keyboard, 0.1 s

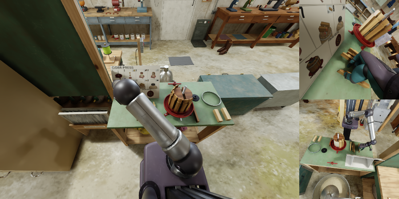R -105 704 503, 1 100 0, 100 0 2, 8, tips 15 30 125, 16 63 126, 6 43 74, -10 40 66, -21 39 60. Base. Camera 773, 0 81 59, 100 0 0

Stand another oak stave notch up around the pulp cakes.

> f7 s1 x1
